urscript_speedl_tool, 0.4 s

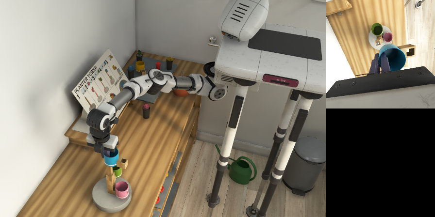R -190 1062 930, 3 99 13, 96 1 -29, 6. Base. Camera 2164, 2 66 75, 100 -4 0

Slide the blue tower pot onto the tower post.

speedl(in_tool([0.048, -0.128, 0.006, 0.01, 0.00, -0.03]), a=5)
rq_move(254)
set_base([0.000, 0.000, 0.000])
